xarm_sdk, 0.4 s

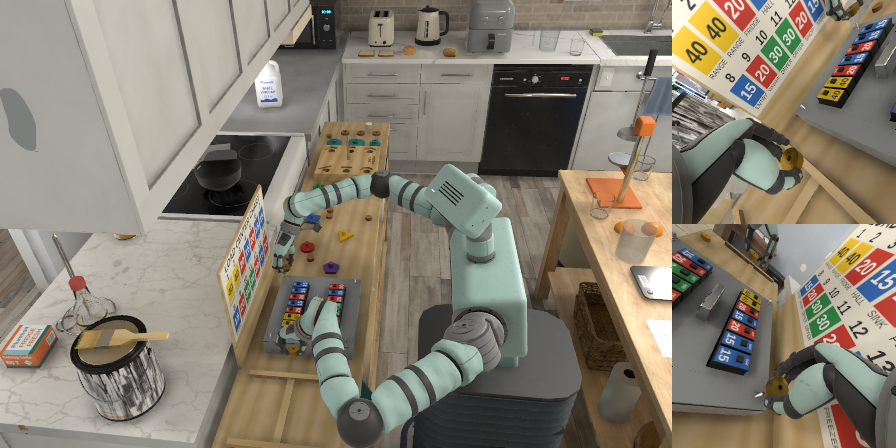R 620 -188 944, 0 0 -100, 48 88 0, 21, tips 13 22 104, 21 55 105, 5 56 105. L 519 147 950, -1 0 -100, -97 23 1, 28, tips 14 -25 103, 20 -76 108, 5 -54 105. Base. Camera 231 1020 2012, 15 -80 -58, -99 -15 -4
right.set_servo_cartesian([619.8, -187.6, 944.3, -179.9, -0.2, 151.2])
right.set_gripper_position(224)
right.move_thumb(13.4, 21.7, 104.4)
right.move_index(20.5, 55.3, 105.2)
right.move_middle(5.1, 55.7, 105.3)
left.set_servo_cartesian([519.2, 146.9, 950.4, 179.3, -0.2, -103.0])
left.set_gripper_position(293)
left.move_thumb(14.3, -24.7, 103.3)
left.move_index(19.9, -76.1, 107.8)
left.move_middle(4.6, -54.2, 104.7)
base.move(0.0, 0.0, 0.0)

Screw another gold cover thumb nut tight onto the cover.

right.set_servo_cartesian([618.9, -187.8, 945.1, -180.0, -0.2, 151.2])
right.set_gripper_position(68)
right.move_thumb(15.1, 35.9, 100.4)
right.move_index(19.0, 46.5, 102.4)
right.move_middle(4.9, 50.7, 103.4)
left.set_servo_cartesian([594.8, 73.5, 949.3, 180.0, 0.2, -115.7])
left.set_gripper_position(136)
left.move_thumb(13.1, -34.7, 100.5)
left.move_index(19.9, -76.0, 107.9)
left.move_middle(4.5, -44.4, 100.5)
